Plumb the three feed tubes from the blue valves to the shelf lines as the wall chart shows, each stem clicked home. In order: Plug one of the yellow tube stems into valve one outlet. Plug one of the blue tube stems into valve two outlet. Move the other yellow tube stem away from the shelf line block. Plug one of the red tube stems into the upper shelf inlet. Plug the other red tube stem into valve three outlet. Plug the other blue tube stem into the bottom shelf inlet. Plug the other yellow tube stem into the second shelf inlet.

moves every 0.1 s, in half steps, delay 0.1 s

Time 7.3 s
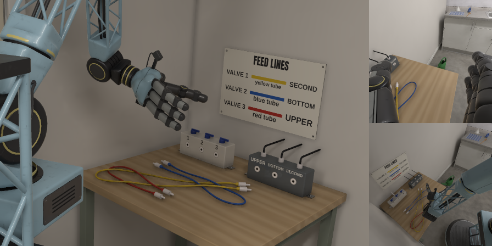C516 R508579578589531467463507408153t500408676i530590678m500590678r470590678e446464535

hold
B500500497
B501500491
B502500480
R502500498 B502500470
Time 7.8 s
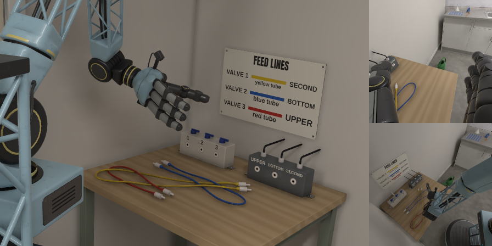C516 R509579577588531465461507408153t500408676i530590678m500590678r470590678e447464535

B503500460
B504500451
R502500500 B505500443
B505500435
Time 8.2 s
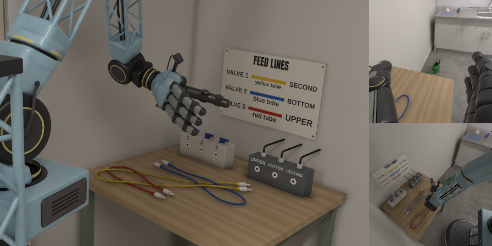C516 R525579563583531453449507414153t500408676i530590678m500590678r470590678e458463530

B505500429
R500500498 B505500424
R500500498 B506499421
R500500498 B507499419
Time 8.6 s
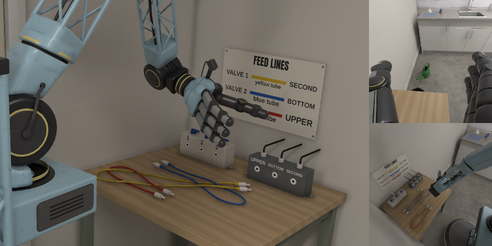C516 R542579542573531439434507425153t500408676i530590678m500590678r470590678e468464523

B507499418
B506499418
B506499420
B506499423
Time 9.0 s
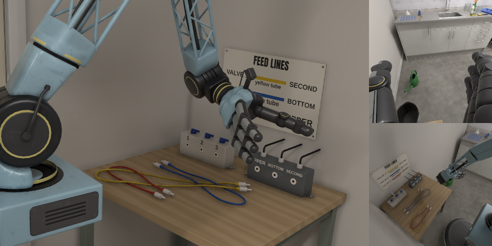C516 R559579507555531422417507444153t500408676i530590678m500590678r470590678e484463506

B506499428
B505500433
B504500440
B504500447
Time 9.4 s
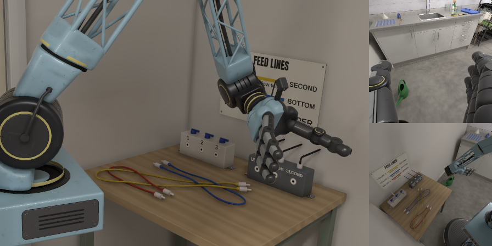C516 R565579482541531414409507459153t500408676i530590678m500590678r470590678e490463495

R500500502 B504500456
B503500466
B501500476
R498498502 B501500486
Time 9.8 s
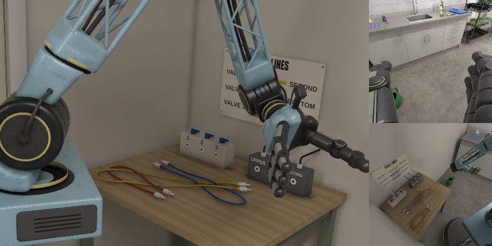C516 R567579465531531410405507470153t500408676i530590678m500590678r470590678e494464486

R499498504
hold
R500500502
hold
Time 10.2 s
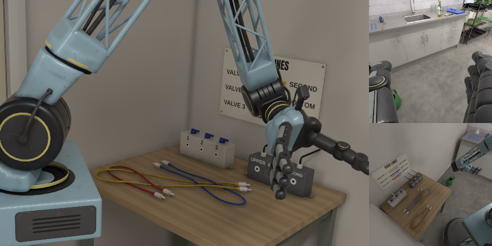C516 R567579463529531410404507472153t500408676i530590678m500590678r470590678e495464484

hold
hold
Ri500502499r500502499
Ri500510495r500510495
Ri500520490r500520490
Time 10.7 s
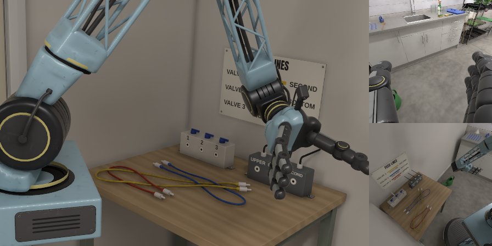C516 R567579463529531410404507472153t500408676i530591678m500590678r470591678e495464484

Ri500523487r500523487
Ri500523484r500523484
Ri500515488r500515488
Ri500510492r500510492
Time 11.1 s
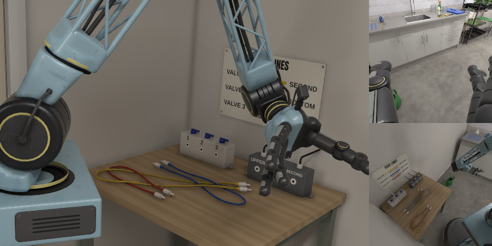C516 R567579463529531410404507472153t500407676i530618662m500590678r470618662e495464484

hold
hold
R498498510502500498500t500503500m500497500
R498498520503502494500t500507500m500494500
R498496532504504491500t500509500m500491500
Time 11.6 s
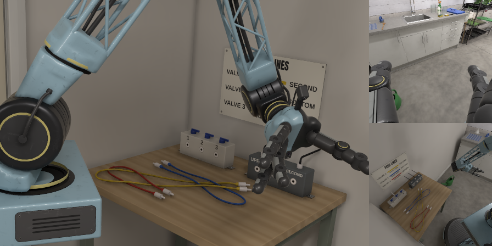C516 R567579464529532410404508472153t500408676i530625656m500589678r470625656e495463484

R499498538506504491500t500510500m500490500
R497496548508506489500t500510499m500490499
R495496558509506485500t500508499m500490499
R496496568511508482500t500507500m500490500
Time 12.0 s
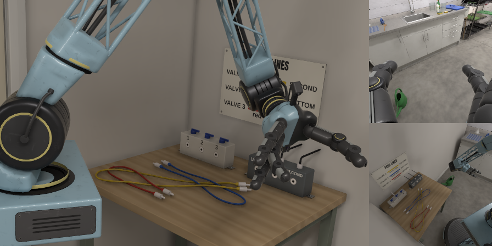C516 R567579471529533410404515475133t500420676i530625657m500576678r470625656e495464487

R497500573511508482500t500506500m500490500
R496500577514510480500t500507500m500489500
R496502579514510480500t500508500m500489500e512512525
R495504580516510481500t500508499m500489500
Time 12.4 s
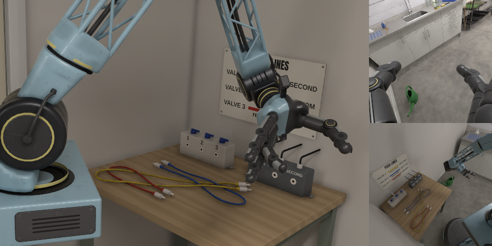C516 R566578486528537411406530482112t500428676i530625657m500563678r470625656e495465493

R494508578515510483500t500508499m500489500
R496512579517512483500t500508500m500489499
R496512579517512483500t500509500m500489493
R496514579517512483500t500509500m500489488
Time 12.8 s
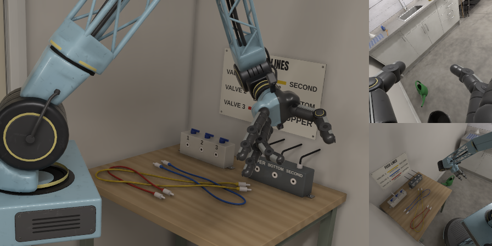C516 R565580502527543414410543493089t500437676i530625657m500550678r470625657e498468498

R494514578519512483500t500510500m500490485
R496516579521512484500t500509499m500490489e512514521
R496516577521512486500t500510494m500490494
R496520575521512486500t500511490m500490498
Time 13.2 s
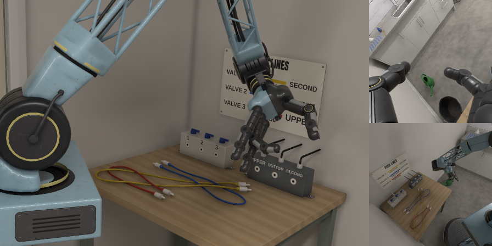C516 R564583519525551418416554508064t500448676i530625657m500534662r470625657e500470504

R494520576521512486500t500511486m500490500
R494520576523514488500t500510487m500495500
R496522577525514488500t500509492m500495500
R496524575524514490500t500507497m500496500
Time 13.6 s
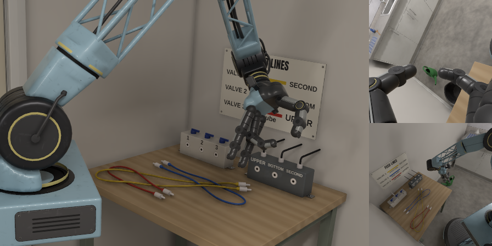C516 R563587534524560423423560523037t500463662i530625657m500523660r470625657e502474509

R496524575524514490500t500506500
R496524575524516490500t500506500e516520515
R497524573524518490500t500507500
R497528571526518493500
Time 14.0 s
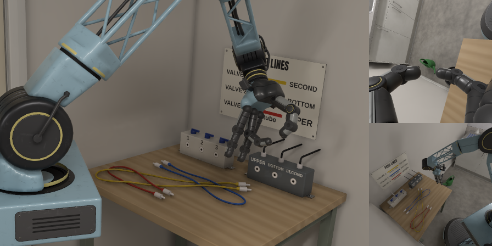C516 R562592550521570432432560541026t500471658i530625657m500520660r470625657e504477514

R495528572526516493500t500505500
R495528572528518493500t500499500m500499500
R495530572528518493500t500502499i500497503m500495498r500497503
R497532571527520495500t500501500i500499500m500500499r500499500
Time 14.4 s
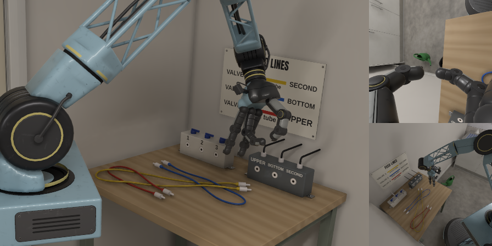C516 R561598565517580442441555559020t500476658i530625657m500519660r470625657e507481518

R498532569529518497500t500503500m500501500
R498534569529520499500i500501499r500501499
R498534567529520499500i500505496r500505496e520520502
R496536568529520499500i500505496r500505496e522522500
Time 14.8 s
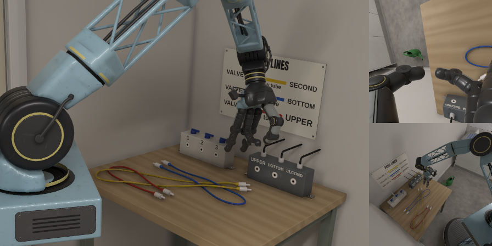C516 R561605580512589456453544576018t500478658i530620661m500519660r470620661e509485520

R496538568531520500500
R496538566530522502500
R496542564530522503500
R499544561530520503500
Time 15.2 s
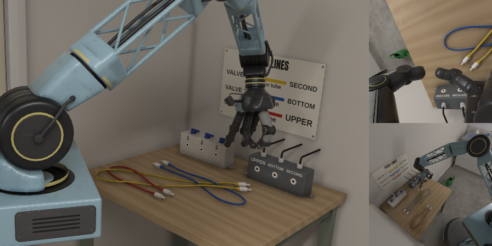C516 R560613594507596473465528590018t500478658i530624658m500519660r470624658e513490522

R497542558528520503500
R498540555528518505500
R497538550526516505500
R499534538522514504500
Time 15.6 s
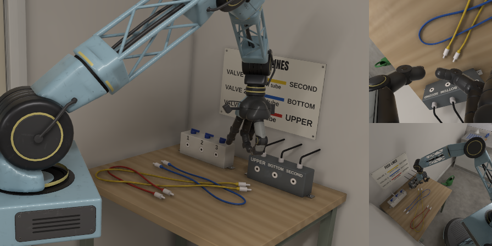C516 R559621607502599490478510597018t500478658i530623658m500519660r470623658e517495522

R498524530518512501500
R498518524514508501500
R499516518510506502500
R500510510506504501500
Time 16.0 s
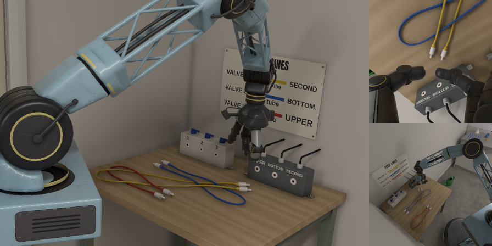C516 R559627615500600502487498599018t500478658i530623658m500519660r470623658e520498522

hold
hold
hold
R500500500
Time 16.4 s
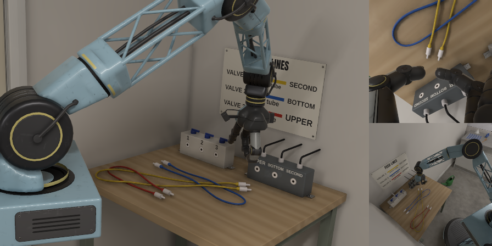C516 R559628616500600505489495599018t500478658i530623658m500519660r470623658e521499522

R498510500502498500500
R494530499504494501500
R492560497508492501500
R489588496512488502500e534544490
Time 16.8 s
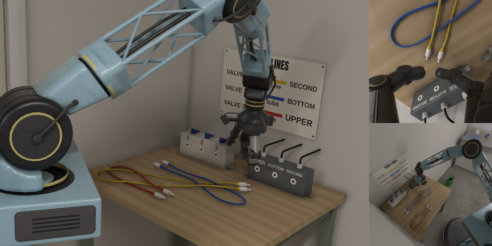C516 R558632616499600506486493599018t500478658i530623658m500519660r470623658e522500522

R487598495512488502500e538552491
R491590496510490502500
R494568499506494501500
R496544497
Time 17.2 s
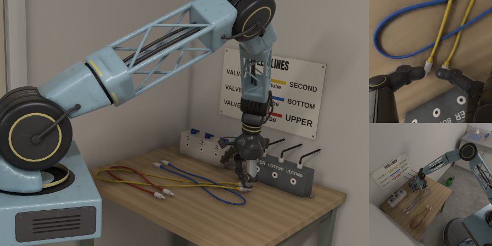C516 R556650616497599513479487597018t500478658i530623658m500519660r470623658e528509521

R499520494
R500506490
R499502484498500500500
R500502480494500499500
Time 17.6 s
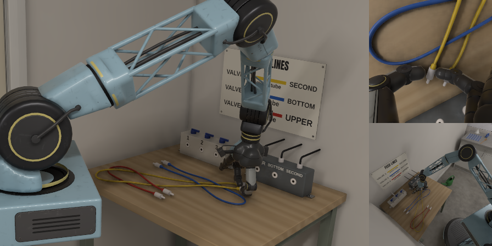C516 R556655614497599513478486597018t500478658i530623658m500519660r470623658e530513521

R499506484490500498500
R499508494489498496500
R500508502489498496500
hold
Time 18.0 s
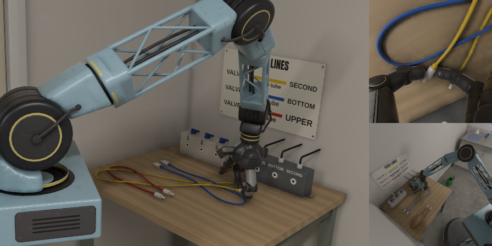C516 R556656612498600507477493597018t500478658i530623658m500519660r470623658e528512523

Rm500501500
hold
hold
hold
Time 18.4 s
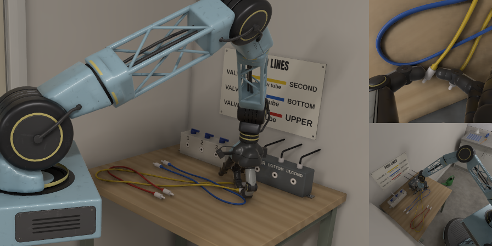C516 R556656612499600505477495597018t500479658i530623658m500520660r470623658e527512526

Rm500499500
hold
R498500500
hold
